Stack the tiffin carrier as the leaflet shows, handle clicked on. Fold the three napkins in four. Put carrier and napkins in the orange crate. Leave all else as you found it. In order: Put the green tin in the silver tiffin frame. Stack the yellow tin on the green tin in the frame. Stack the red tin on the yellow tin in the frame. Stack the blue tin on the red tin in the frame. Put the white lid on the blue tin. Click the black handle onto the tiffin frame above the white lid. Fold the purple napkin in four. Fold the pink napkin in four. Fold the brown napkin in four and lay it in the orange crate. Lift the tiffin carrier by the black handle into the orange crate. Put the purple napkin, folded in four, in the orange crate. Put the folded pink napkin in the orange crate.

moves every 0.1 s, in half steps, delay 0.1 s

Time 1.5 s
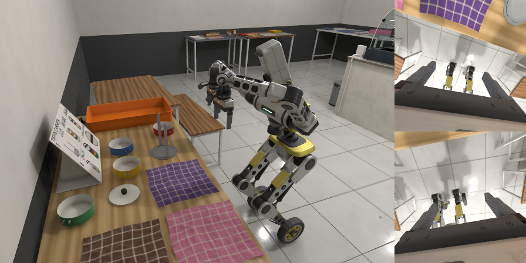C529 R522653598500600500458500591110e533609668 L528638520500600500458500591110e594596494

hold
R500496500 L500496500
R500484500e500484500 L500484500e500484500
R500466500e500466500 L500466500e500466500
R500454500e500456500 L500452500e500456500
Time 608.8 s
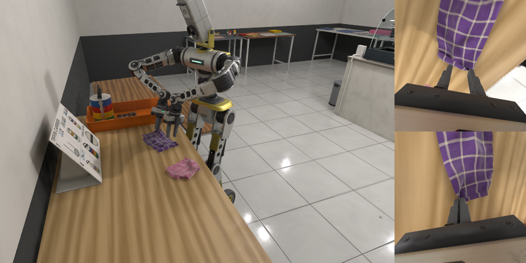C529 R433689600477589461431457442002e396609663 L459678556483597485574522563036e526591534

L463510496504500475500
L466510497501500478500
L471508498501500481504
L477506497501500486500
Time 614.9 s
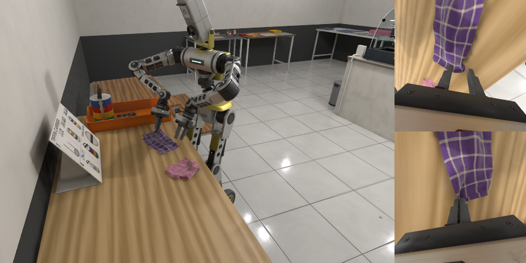C529 R433689600477589461431457442002e396609664 L470683560460585466566553554034e534601532

L499508494513488486497
L499510491517484481500
L500510493520484479500
L499510494522490478500
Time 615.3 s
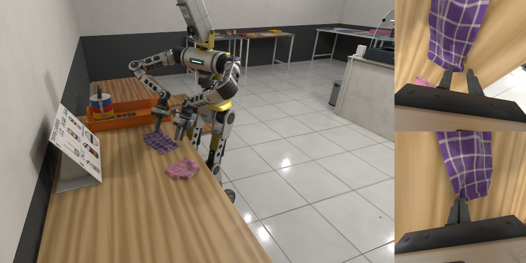C529 R433689600477589461431457442002e396609664 L470685559470590470565543562031e532600533

L497514495524496477497
L495516496523500480500
L496516498521500481500
L499518498518500483500e484502505
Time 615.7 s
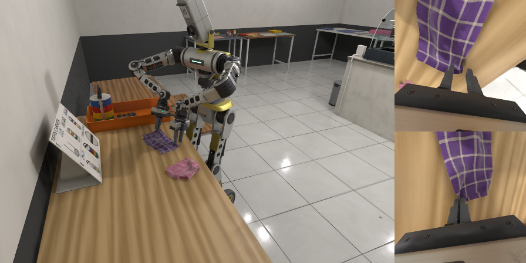C529 R433689600477589461431457442002e396609664 L469688557487598486568519571028e530598533

L500518500515500487500e484502505
L501516502511500491500
L500512500508500493495
L499506498
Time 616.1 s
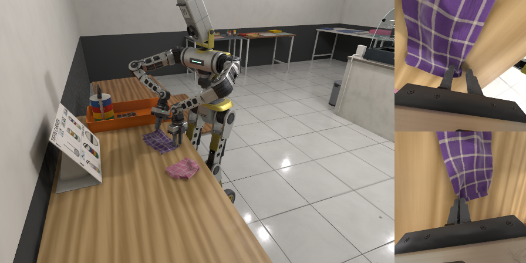C529 R433689600477589461431457442002e396609664 L469692557496600496569505572025e527599534

L498502497501500497495
L498502497
L496502498500500500494
L495500496
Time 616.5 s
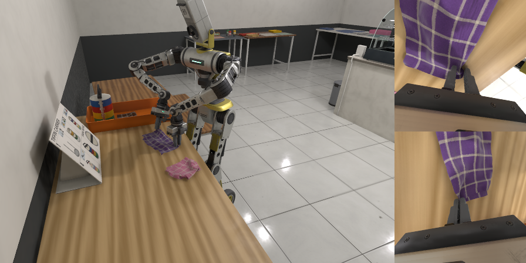C529 R433689600477589461431457442002e396609664 L468692557498600497569503572012e526599534

L495500496500500500497
L495500496
L498500497500500500497
L497500495
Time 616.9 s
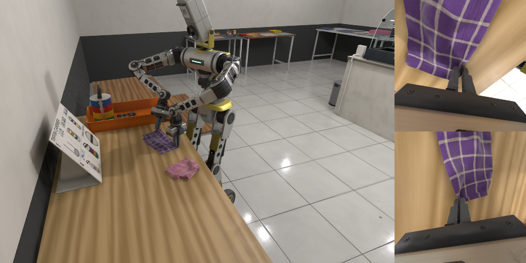C529 R433689600477589461431457442002e396609664 L467692556498600497569503572003e526600534

L497500495500500500495
L496500498
L497500499
hold
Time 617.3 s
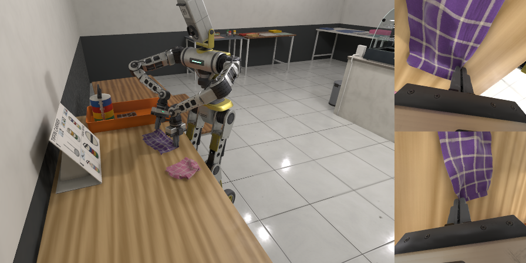C529 R433689600477589461431457442002e396609664 L467692555498600498569503572002e525600534

hold
R500498500503500498500 L499498498499500503500
R502496499506500494500 L499494498499502503500
R501494497507500489500 L500490500499506503500
R499492498512500484500 L498484501500508504500
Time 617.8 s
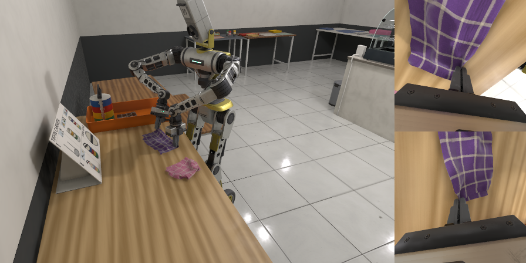C529 R433688600479590463430459442002e396608663 L467692555497600497569504572002e526599534

R496484498517502481500 L498478501500508507500
R496478498518502480500 L499472498500510507500
R496474498519502477500 L498468497500512507500
R498470497518500476500e495462499 L497464499500510507500
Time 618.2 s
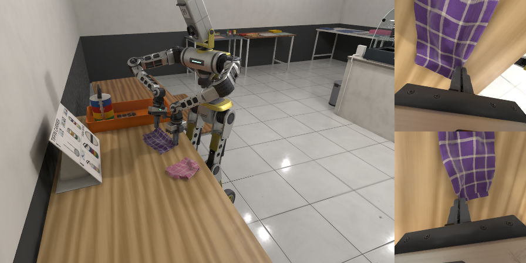C529 R433685599490596474425475439002e395603664 L466687555493600497573507567002e529597533

R498464497514500480500 L497458499504506502500
R497458495511500487500 L496452498510502497500
R495452496510500490500 L496446498512500493500
R494446494508498491500 L496442498512500493500
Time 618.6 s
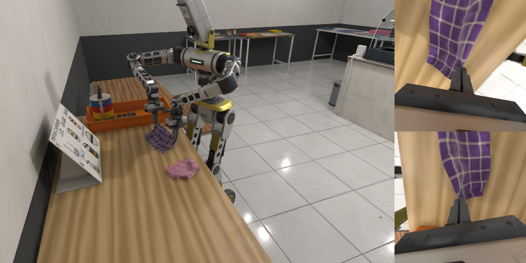C529 R432677598504599484423493437002e394596664 L466678555491600500576507564002e532593532

R495444496508498491500 L498440497510498494500e503468501
R495444496510498490500 L498440497512498493500
R501446497513498486500 L503442498514498488500
R506450499515500482500 L506444499517500481500
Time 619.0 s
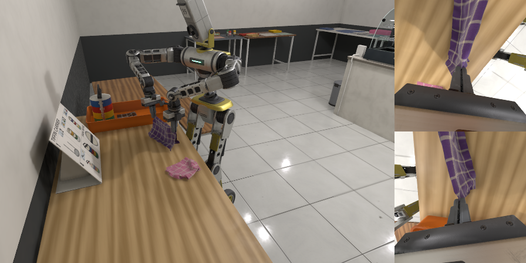C529 R431666597511599491423503436002e394591664 L465666554495599509576498565002e534586532

R512454500515500482500 L510450501517500481500
R513462502513500483500 L511460503513500483500
R511472503511500487500 L511470503511500487500
R507480500508500491500 L508480502508502491500
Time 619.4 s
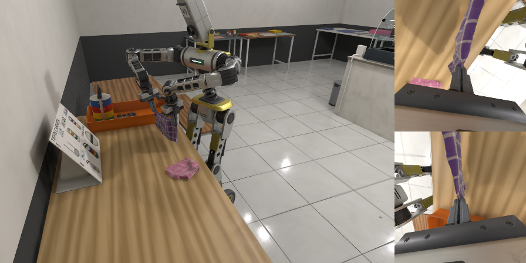C529 R433657597522597500425517437002e394588663 L467656554506598519575483564002e532584532

R504488500 L504490500
hold
L500500500
hold
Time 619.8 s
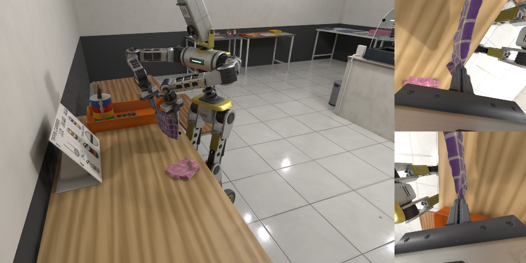C529 R434653597528596505426525438002e394588662 L468652554512596524574476563002e532583533

hold
hold
hold
hold
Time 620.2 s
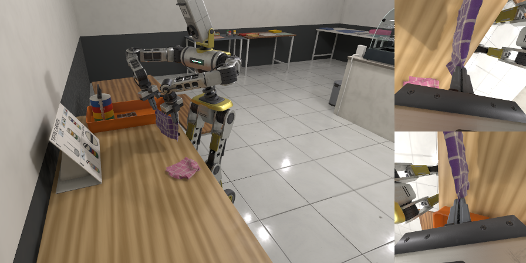C529 R434653597528596504426524438002e394588662 L468652554512597523574476563002e532583533

hold
hold
hold
hold
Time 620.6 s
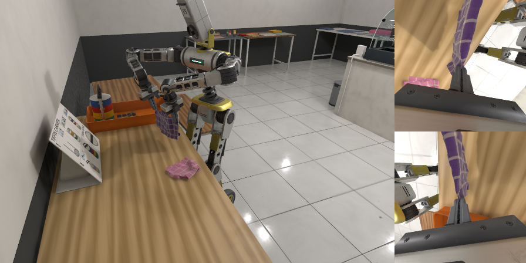C529 R434653597528596504426524438002e394588662 L468652554512597523574476563002e532583533

hold
hold
hold
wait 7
Re500496500 Le498496501
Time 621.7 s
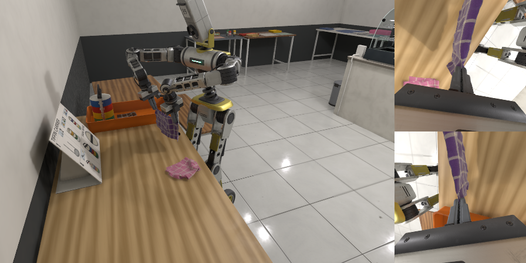C529 R434653597528596504426524438002e394588662 L468652554512597523574476563002e532583533

Re500498500 Le501498502
L500498500
R500498500e499512503 Le503510501
Re500516504 Le504516500
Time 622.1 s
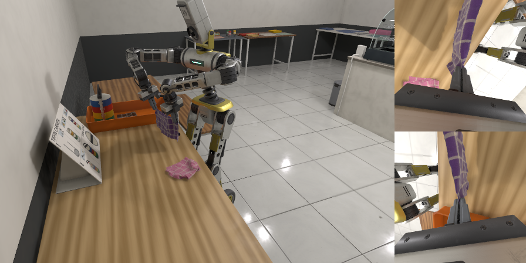C529 R434653597528596504426524438002e394588662 L468652554512597523574476563002e532583533

Re500520504 Le505520501
Re502518503 Le504520502
Re502522503 Le504522502
Re502522503 Le504522502
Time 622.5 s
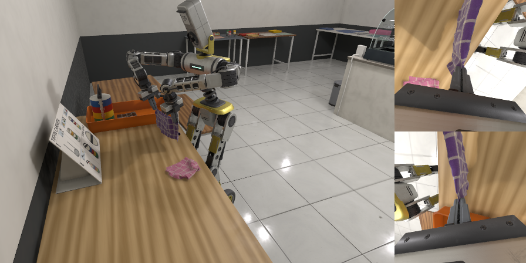C529 R434653597528596504426524438002e394592662 L468652554512597523574476563002e533587533

Re501522502 Le504522502
Re501522502 Le502522503
R500500500e501520502 Le502520503
Re501518502 Le501518502
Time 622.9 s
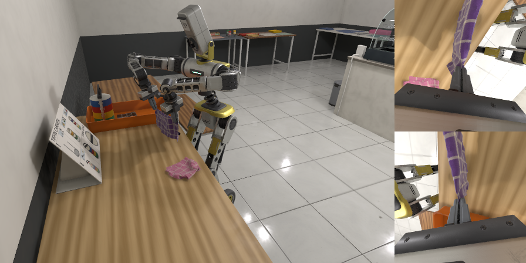C529 R434653597528596504426524438002e395596663 L468652554512597523574476563002e533592534

R500502500e501514502 L500500500e501514502
Re503510501 L500502500e501512502
hold
hold
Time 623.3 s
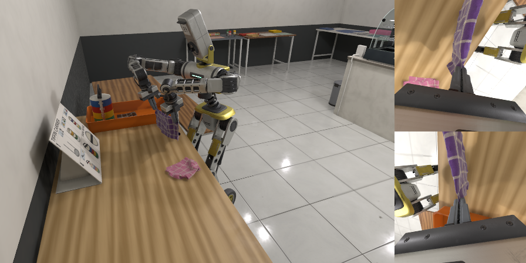C529 R434653598528596504426524438002e395599663 L468652554512597523574476563002e534595534

hold
hold
hold
R508502507 L508502507
R517502513 L518502515
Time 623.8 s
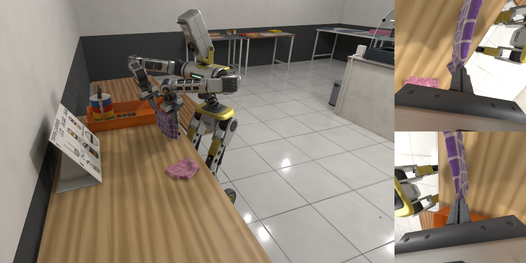C529 R434653597528596504426524438002e395599663 L468652554512597523574476563002e534595534

R525502520 L526504522502500499500
R529506522502500499500 L529506522
R529512522 L529512522
R524518518502500496500 L523518519502500496500
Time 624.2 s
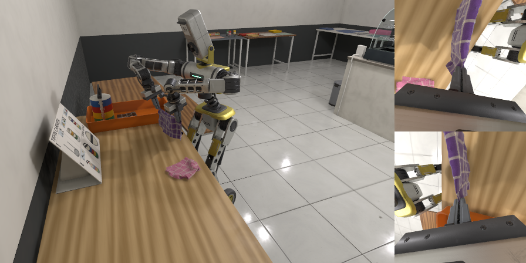C529 R438653601528596504426524438002e395600665 L472653558512596524574475563002e538596533

R512526509503500494500 L510528510504500495500
R496534498505500493500 L496534498506500494500
R484536488506500494500 L486538487507500492500
R478536483506500494500 L479536480507500492500e467514503
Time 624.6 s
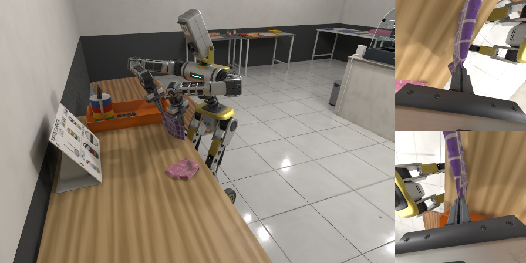C529 R442659603531595507427529438002e394603665 L476658560515595526573472562002e538598533

R474532478505500493500 L474532478504500495500
R472528475505500493500 L470526476502500496500
R470526476 L472526475502500496500
R470526476502500499500 L472526475502500496500
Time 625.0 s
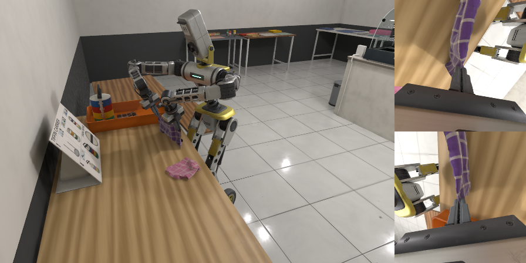C529 R436666599536593511428535440002e394608661 L470665556519593530572466561002e531602533

R472528475502500499500e506510478 L473528477
R473530477503500498500e507508480 L473530477502500499500
R474530478 L473532477502500499500e467520510
R474530478 L474532478
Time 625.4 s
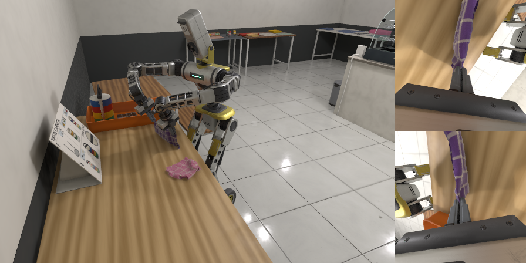C529 R430672594538592513429537440002e396610657 L464671551521592532571463560002e524607535

R474530478499500498500 L474528478
R474534478 L474532478
R474532478500500500500 L474532478502500499500
R474532478 L474532478
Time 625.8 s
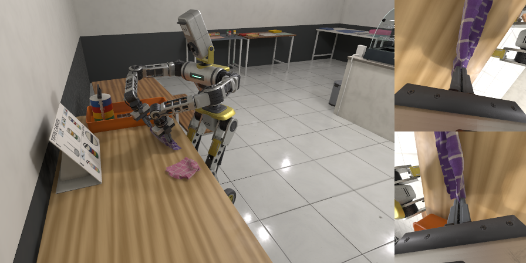C529 R425678589539591513429538440002e397614652 L459678546522592532571462560002e517611537

R474530478502500499500 L474530478501500497500
R475528477 L474528478
R477524481 L477526481
R481520483 L481520483
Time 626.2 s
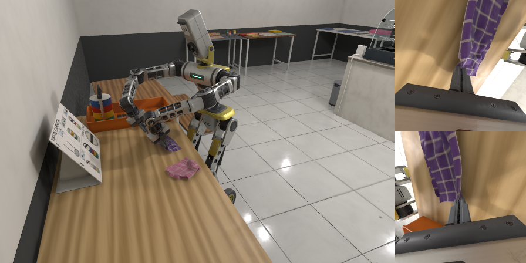C529 R419685584539591514430539441002e400619647 L453684541523591533570460559002e508617542

R486516487500500500500 L483514487
R488510491 L488510491
R493506495
L499502498
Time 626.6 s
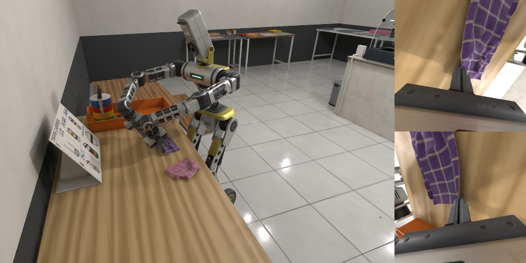C529 R416688581539591514430540441002e402621643 L450688538523591533570461560002e502621547

R500500500
L500500500
hold
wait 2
R503498501500500500508 L501498502500500500510
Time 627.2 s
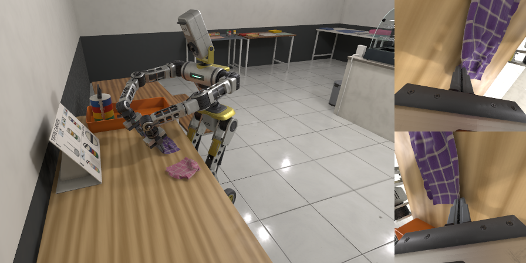C529 R415688581539591514430539441002e402621643 L450688538523592533570461560002e502621547

R505498501500500500522 L502498503500500500522
R509496504498500501500 L506496506498500501500
R509492504498500504500 L508494509498500504500
R501486497492500509500 L499486503493500511500
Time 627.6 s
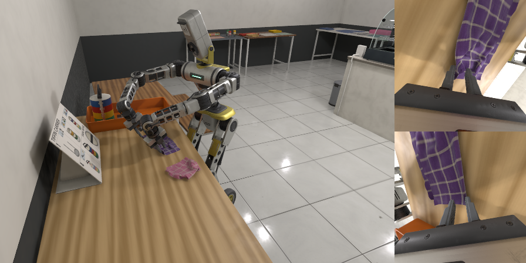C529 R417688581539591513430539440024e402621644 L450688539523592533570461560024e503620546

R491480489486500515500 L489480493488500516500e527468479
R486472487484500521500 L485472486483500519500
R486464487481500523500 L485464486481500523500
R491456492479500524500 L491456492479500524500
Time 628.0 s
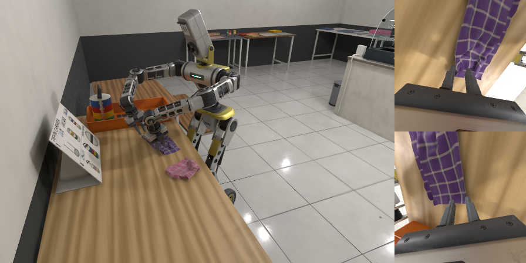C529 R415684580529596506426526438024e399616648 L449683538513596525574474562024e510614541

R496452498483502522500e488458528 L496454498483500522500
R500470500489502513500e494470517 L498468501489500513500
R500490500
hold
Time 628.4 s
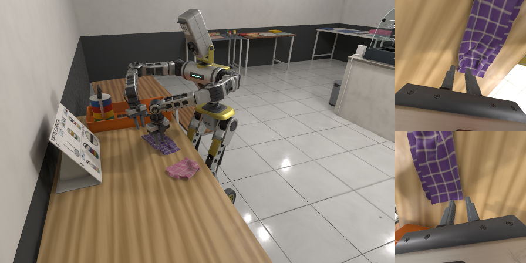C529 R414675579515599493423507436024e397609653 L447675537499599512576493564024e518606537

hold
L507504505500502500500
R500500500 L513508511498504501503
L522514517497508502500
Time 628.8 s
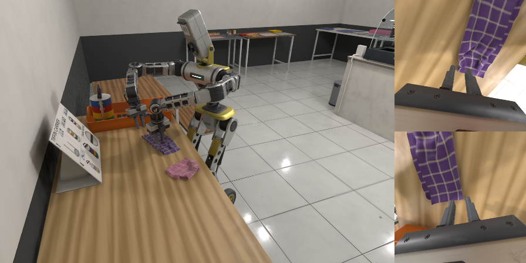C529 R414675579515599493423507436024e397609654 L448675537499599512576493564024e519607537

L526516522495510503505e523490491
L535522528492514502500
L538526534490516503500
L536534535489516502500
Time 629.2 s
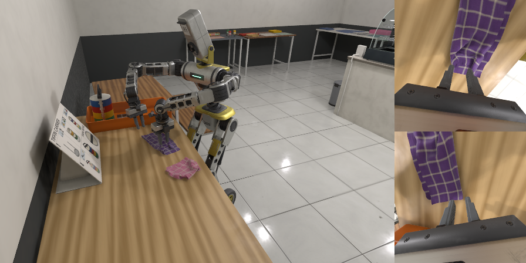C529 R414675579515599493423507436024e397609654 L453679542498600508581497558030e524605535

L530538529489514497500
L521542520493510495500
L510540510495506496500
L505534504
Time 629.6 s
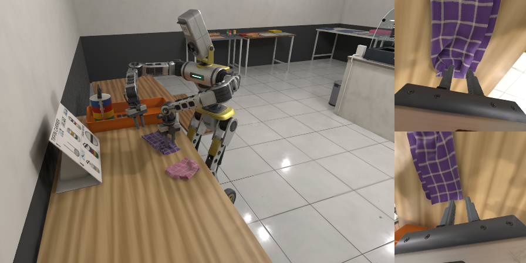C529 R414675579515599493423507436024e397609654 L460686548499600501586500550030e526607534

L500524500
L500512500
L500504500
hold
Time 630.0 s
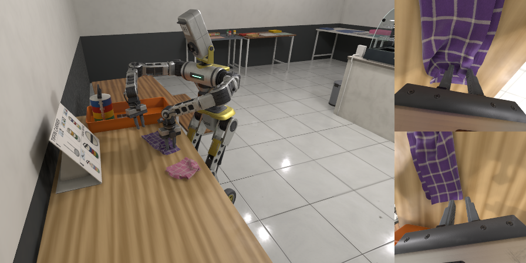C529 R414675579515599493423507436024e397609654 L460692549500600500587500549030e525609534

L500500500500500500493
hold
hold
hold
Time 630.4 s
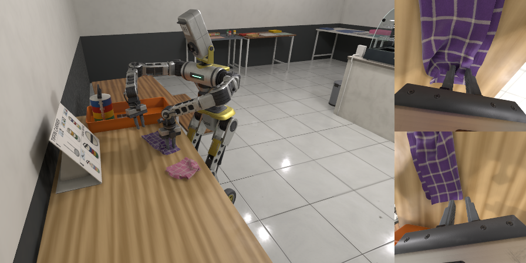C529 R414675579515599493423507436024e397609654 L460692549500600500587500549023e525609534

L500500500500500500492
hold
hold
hold
L500500500500500500494
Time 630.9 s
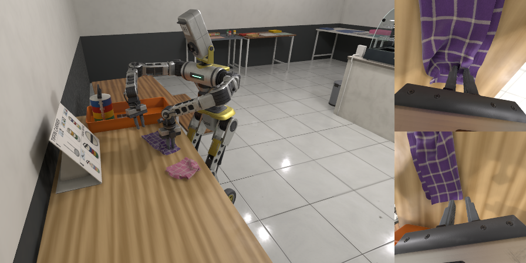C529 R414675579515599493423507436024e397609654 L460692549500600500587500549015e525609534

hold
hold
hold
L500500500500500500497
hold
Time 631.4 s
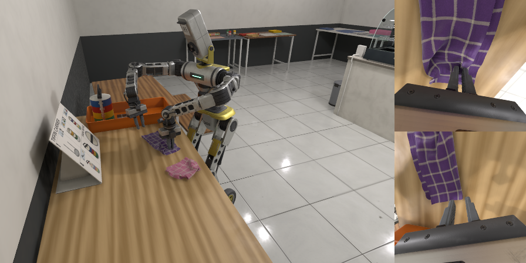C529 R414675579515599493423507436024e397609654 L460692549500600500587500549002e525609534

hold
hold
L500500500500500500495
hold
hold
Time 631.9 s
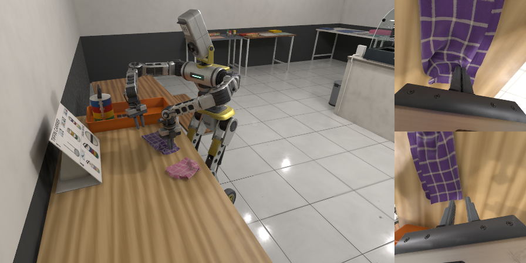C529 R414675579515599493423507436024e397609654 L460692549500600500587500549002e525609534

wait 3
L502490496
L506480494
L509476488500496500500
L512478484500492500500e512484497
L512484481500490500500e517482497
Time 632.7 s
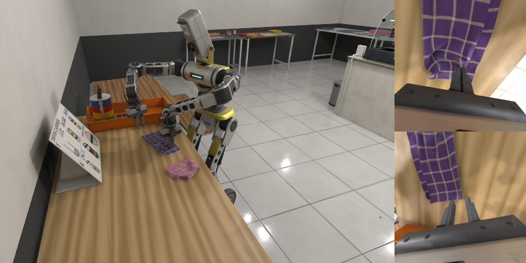C529 R414675579515599493423507436024e397609654 L461689547500600500587500550002e527608534

L513492483500490500500e512492497
L513504483500490500500
L512510484500492500500
L509516488500494500500
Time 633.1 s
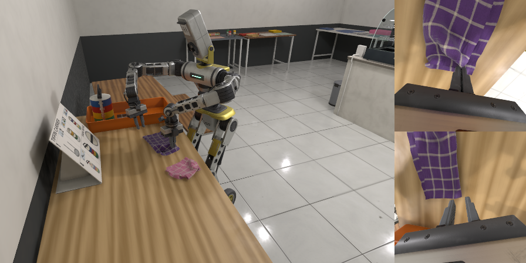C529 R414675579515599493423507436024e397609654 L464687544500600500583500555002e530606533

L505516493500494500500
L501518497
L499516498
L498510501
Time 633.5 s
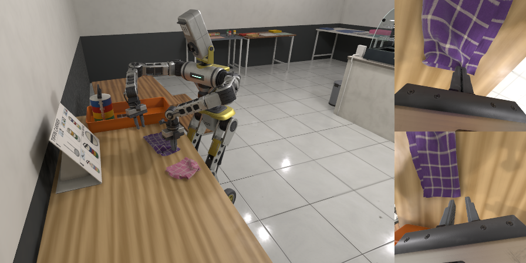C529 R414675579515599493423507436024e397609654 L465690542500600500580500559002e531608533

hold
hold
L500500500
L500500500500500500510
